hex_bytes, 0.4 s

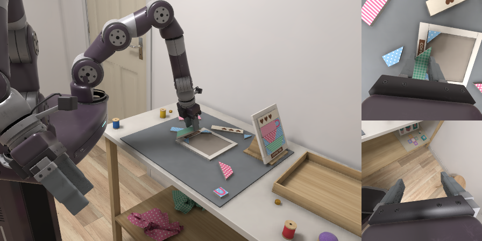R -156 336 384, 65 73 -20, 21 -42 -88, 94. L 78 568 1118, 23 95 22, 68 1 -74, 36. Base. Camera 1432, 2 44 90, 100 -5 0

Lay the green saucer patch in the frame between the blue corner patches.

80680080680080080000099292D92E81B7F378DAED800800800
